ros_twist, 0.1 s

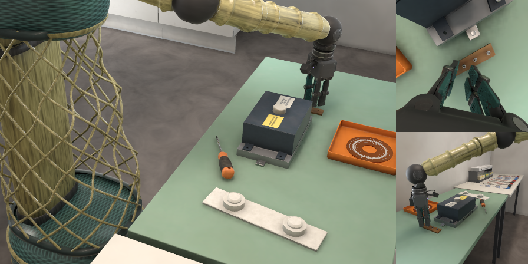R 845 180 862, -2 0 -100, -71 71 1, 25. Camera 1089 -1362 1701, -32 78 -54, 92 40 3

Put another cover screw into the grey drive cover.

twist: {linear: {x: 0.000, y: 0.001, z: 0.000}, angular: {x: 0.00, y: 0.00, z: 0.00}}
gripper: {position: 0.025}
